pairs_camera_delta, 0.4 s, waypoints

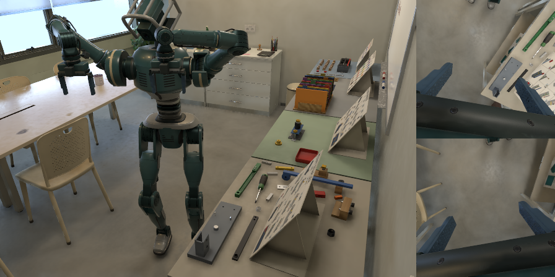R -535 -194 1364, 4 89 46, 99 3 -14, 110. L -155 -192 1300, 3 89 46, 99 3 -13, 110. Base. Camera 925, -3 -89 -46

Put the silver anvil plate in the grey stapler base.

R: position x=+0 y=+0 z=+0 rotation rx=+0.1 ry=+0.0 rz=+0.0 | L: position x=+0 y=+0 z=+0 | base forward=-3 left=+12 turn_left=-2.4
